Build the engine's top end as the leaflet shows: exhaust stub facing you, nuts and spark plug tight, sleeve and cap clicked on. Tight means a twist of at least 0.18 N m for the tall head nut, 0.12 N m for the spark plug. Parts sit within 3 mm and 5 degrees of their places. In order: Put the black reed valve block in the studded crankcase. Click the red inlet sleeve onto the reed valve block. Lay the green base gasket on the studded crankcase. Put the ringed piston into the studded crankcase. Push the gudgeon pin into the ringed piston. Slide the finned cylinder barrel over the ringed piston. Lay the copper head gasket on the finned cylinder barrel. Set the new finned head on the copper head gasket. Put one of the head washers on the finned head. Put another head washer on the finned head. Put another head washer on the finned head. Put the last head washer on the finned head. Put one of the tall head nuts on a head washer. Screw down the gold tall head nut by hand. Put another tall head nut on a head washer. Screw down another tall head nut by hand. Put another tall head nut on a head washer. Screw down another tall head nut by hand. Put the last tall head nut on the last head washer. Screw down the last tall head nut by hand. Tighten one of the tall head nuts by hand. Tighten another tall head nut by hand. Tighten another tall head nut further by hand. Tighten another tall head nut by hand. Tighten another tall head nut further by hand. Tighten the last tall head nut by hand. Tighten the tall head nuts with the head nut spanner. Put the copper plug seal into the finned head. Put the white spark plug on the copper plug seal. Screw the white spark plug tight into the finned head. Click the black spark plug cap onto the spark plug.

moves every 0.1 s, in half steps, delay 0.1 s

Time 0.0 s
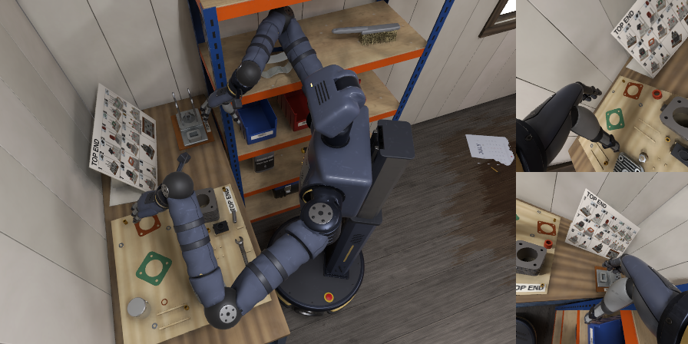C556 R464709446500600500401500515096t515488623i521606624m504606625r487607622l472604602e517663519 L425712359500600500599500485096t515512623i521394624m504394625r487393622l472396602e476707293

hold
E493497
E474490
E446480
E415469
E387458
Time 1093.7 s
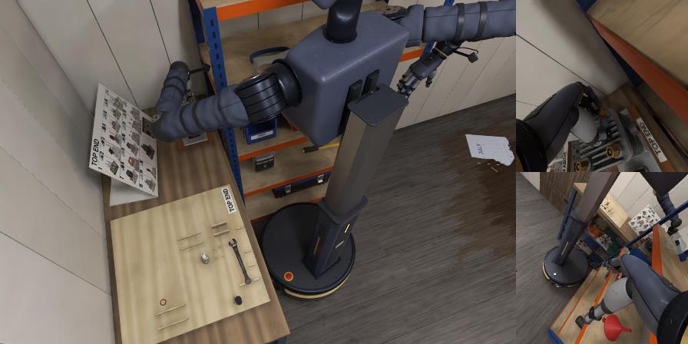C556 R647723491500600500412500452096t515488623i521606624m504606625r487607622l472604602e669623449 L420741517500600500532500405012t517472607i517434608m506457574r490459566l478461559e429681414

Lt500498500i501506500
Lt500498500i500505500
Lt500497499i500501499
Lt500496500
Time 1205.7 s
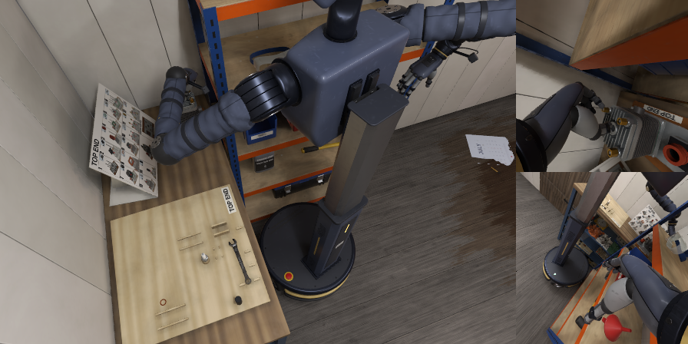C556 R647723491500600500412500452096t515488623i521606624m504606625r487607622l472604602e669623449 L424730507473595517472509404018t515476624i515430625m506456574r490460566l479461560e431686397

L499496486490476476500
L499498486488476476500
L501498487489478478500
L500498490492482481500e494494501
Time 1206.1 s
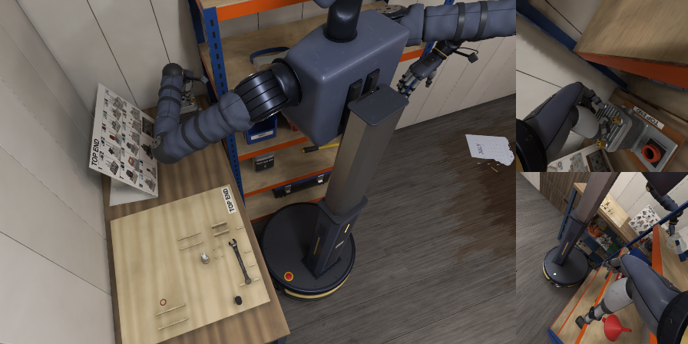C556 R647723491500600500412500452096t515488623i521606624m504606625r487607622l472604602e669623449 L425730504489599506492505400018t515476624i515430625m506456574r490460566l479461560e431686398

L500500492494486485500
L499500494496492493500
hold
hold
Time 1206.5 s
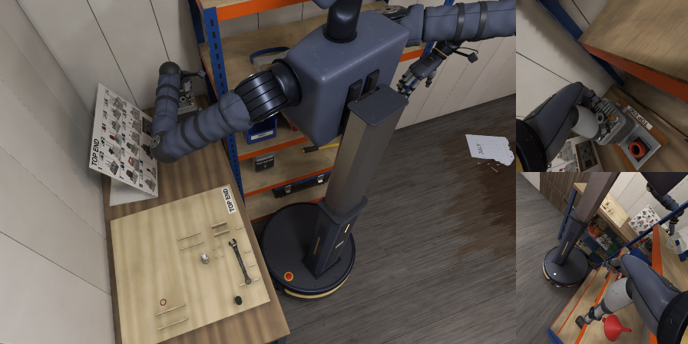C556 R647723491500600500412500452096t515488623i521606624m504606625r487607622l472604602e669623449 L425730502500600500503500400018t515476624i515430625m506456574r490460566l479461560e430686398

hold
Lt500501500i500499500m500500501
Lt500508502i501490502m499499512
Lt500521502i502479502m499491532
Lt500530499i505473500m499462546
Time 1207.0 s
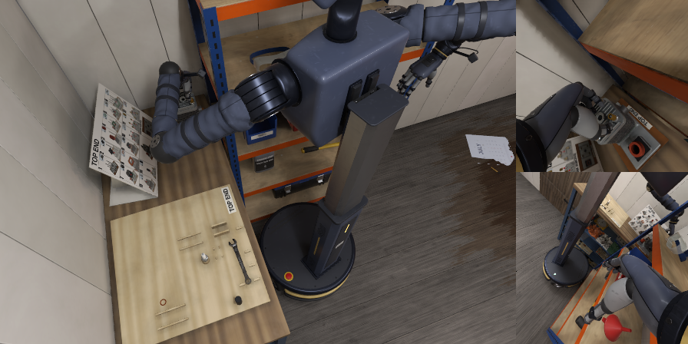C556 R647723491500600500412500452096t515488623i521606624m504606625r487607622l472604602e669623449 L425730502500600500503500400027t515482626i516423627m506457582r490460566l479461560e430686398

Lt500526497i504477497m501441536
Lt500516497i503486497m501455516
Li504494498m501473502
hold
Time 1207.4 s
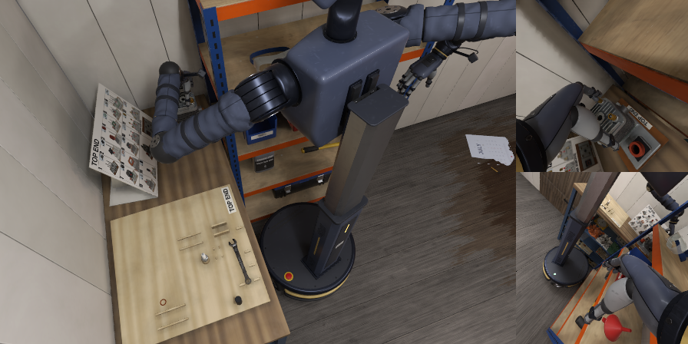C556 R647723491500600500412500452096t515488623i521606624m504606625r487607622l472604602e669623449 L425729502500600500503500400096t515511623i521397625m506401626r490460566l479461560e430686398

hold
Lt500492501i501507500m500511499
Lt500484502i501510500m500511500
Lt500485501i500510500m500511500
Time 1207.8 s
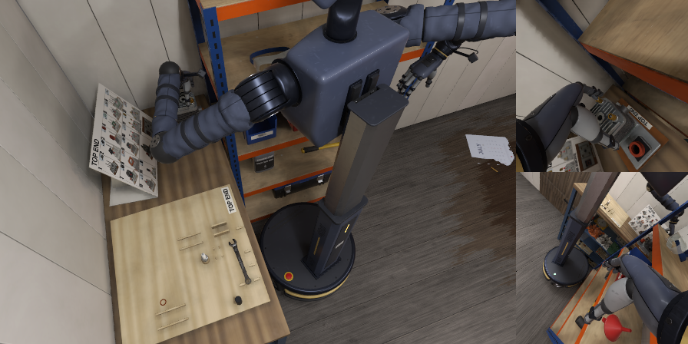C556 R647723491500600500412500452096t515488623i521606624m504606625r487607622l472604602e669623449 L425729502500600500503500400090t515507624i524402626m506401625r490460566l479461560e430686398

Lt500489500i500510499m500512500
Lt500490500i500511500m500512500
Lt500488500i500511500m500512500
Lt500489500i500512500m500512500
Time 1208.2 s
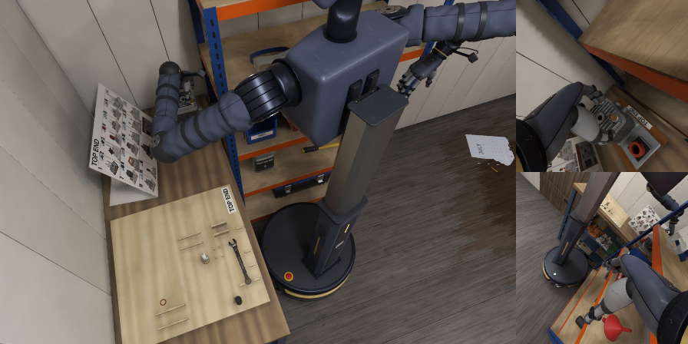C556 R647723491500600500412500452096t515488623i521606624m504606625r487607622l472604602e669623449 L425729502500600500503500400063t515492625i524414625m506414625r490460566l479461560e430686398

Lt500491500i500512500m500512500
Lt500491500i500505500m500505500
Lt500497500i500505500m500505500
Lt500496500
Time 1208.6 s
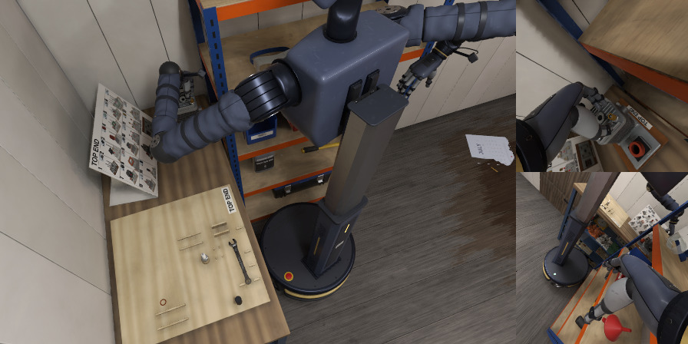C556 R647723491500600500412500452096t515488623i521606624m504606625r487607622l472604602e669623449 L425729502500600500503500400036t515478625i524428626m506428626r490460566l479461560e430686398

Lt500495499i500504499m500504499
Lt501481495i499510498m500509497r500500498l500500498
Lt500499500i500501500m501500500r500500501l500499500
Li500497501m500498501r500500501l500500501
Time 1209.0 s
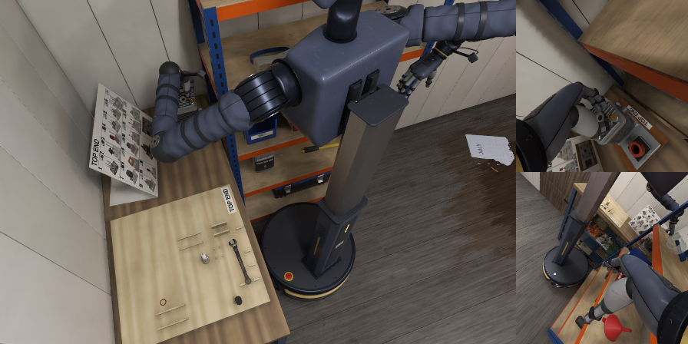C556 R647723491500600500412500452096t515488623i521606624m504606625r487607622l472604602e669623449 L425729502500600500503500400016t515467622i523436624m506435624r490460565l479461559e430686398

Lr500500501l500500501
L502504500500502500500
L502512500500506500500
L502520500500510498500
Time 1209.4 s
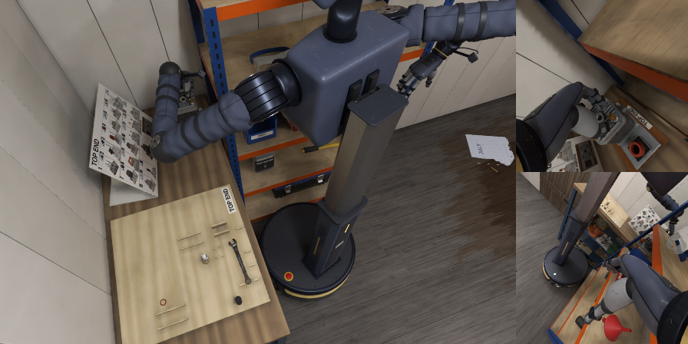C556 R647723491500600500412500452096t515488623i521606624m504606625r487607622l472604602e669623449 L425730502500600500501500400028t515475625i523431626m506432625r490460566l478461560e430686398

L502524500500510498500
L502524500
L500522500
L500516500
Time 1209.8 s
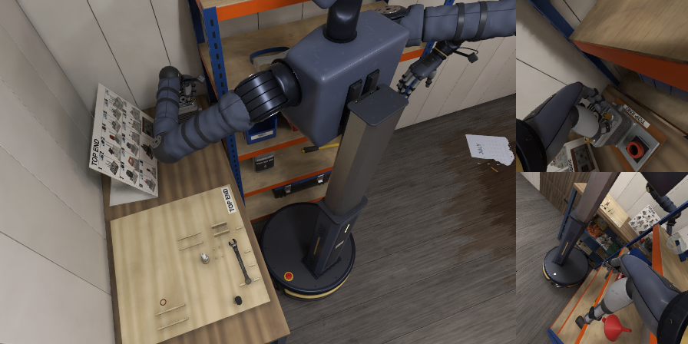C556 R647723491500600500412500452096t515488623i521606624m504606625r487607622l472604602e669623449 L426735502501600500496500400028t515475625i523431626m506432625r490460566l478461560e431687399

hold
L500502500
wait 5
Lt500494500i500505500m500505500
hold
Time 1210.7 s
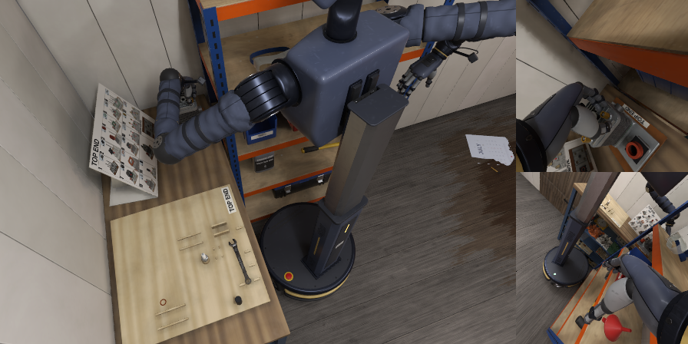C556 R647723491500600500412500452096t515488623i521606624m504606625r487607622l472604602e669623449 L426737502501600500496500400028t515475625i523431626m506432625r490460566l478461560e432688399

Lt500494500i500506500m500505500
Lt500495500i500506500m500505500
Lt500495500i500506500m500505500
Lt500497500i500506500m500505500
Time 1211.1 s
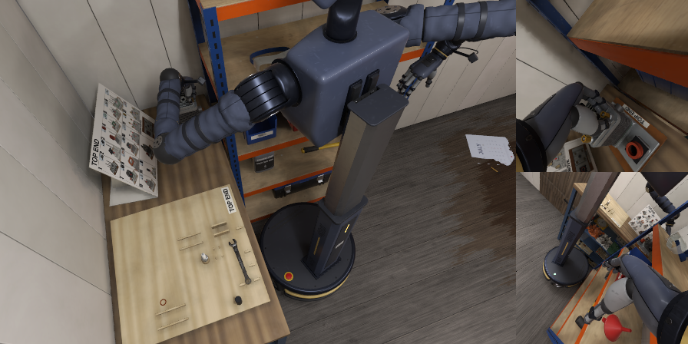C556 R647723491500600500412500452096t515488623i521606624m504606625r487607622l472604602e669623449 L426737502501600500496500400015t515468625i523438626m506438625r490460566l478461560e432688399

Lt500497499i500501499m500500499
Lt501492498i500502499m500501499r500500499l501500499
Lt501487496i499504498m500504498r500500497l501500497
Lt501490497i499503499m500503499
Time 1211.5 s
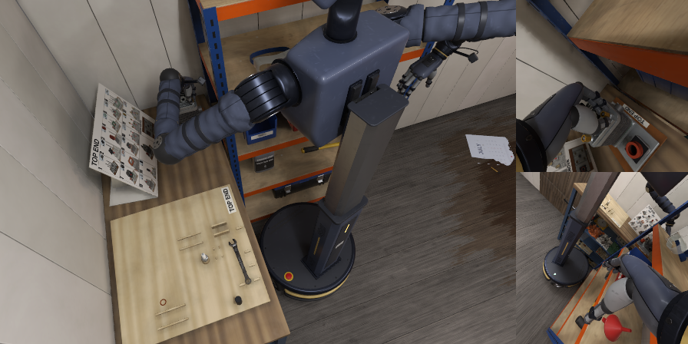C556 R647723491500600500412500452096t515488623i521606624m504606625r487607622l472604602e669623449 L426737501501600500496500400009t515466625i524442625m506441625r490460566l479461560e432688399

Lt501490496i499503499r500500497l501500497
Lt501489496i499504499m500503499r500500497
Lt501487495i499505498m500504498r500500497l500500498
Lt501485495i499506498r500500497l500500498
Lm500505498r500500497l500500498
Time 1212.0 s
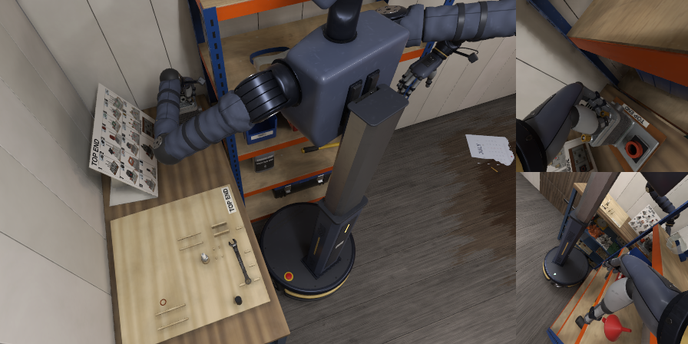C556 R647723491500600500412500452096t515488623i521606624m504606625r487607622l472604602e669623449 L426737501501600500496500400006t515464624i523443625m506443624r490460561l479461555e432688399

Ll500499498
Lr500499498l500499498
L500498502500520500500
L500500502500556500500
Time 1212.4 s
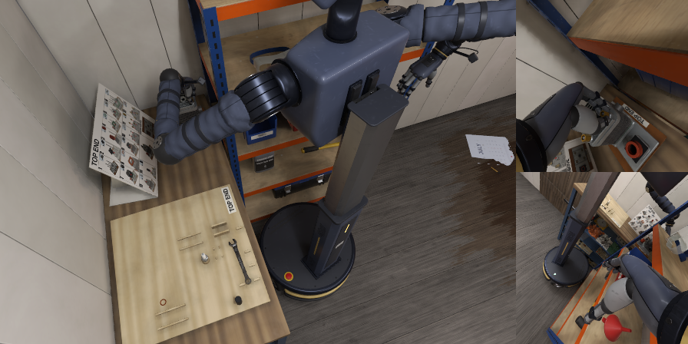C556 R647723491500600500412500452096t515488623i521606624m504606625r487607622l472604602e669623449 L426737501501600500496500400006t515464624i523444625m506443624r490460558l479460553e432688399

L501498504500564500500t501488496i499504498m499503498r499499499l500499499
L501498504502536500500t500490497
Lt500488496r500499499l500499499
L501498504500502500500t500485495i499505498m500503499r500499499
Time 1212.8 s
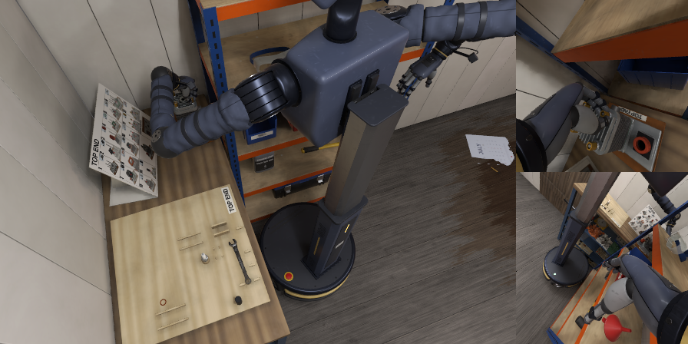C556 R647723491500600500412500452096t515488623i521606624m504606625r487607622l472604602e669623449 L426737501500600500462500407006t516464624i523443624m506444624r490459557l478459551e430686403

L501498504t500485494
Lt500484494i499506498m500504498r500499499
hold
hold
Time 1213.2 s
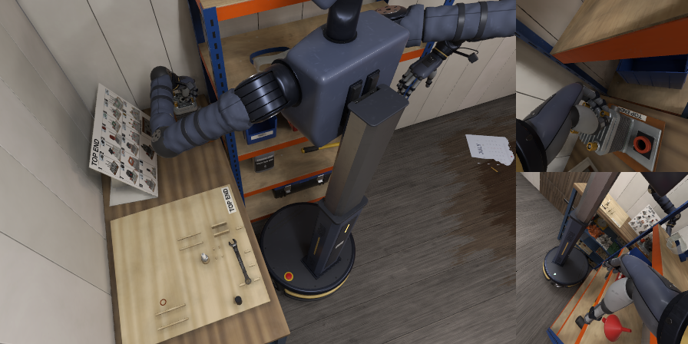C556 R647723491500600500412500452096t515488623i521606624m504606625r487607622l472604602e669623449 L426737501500600500461500408005t516464624i523443624m506444624r490458556l478458551e430686404

hold
hold
L501498504500536500500
L501498504500570500500
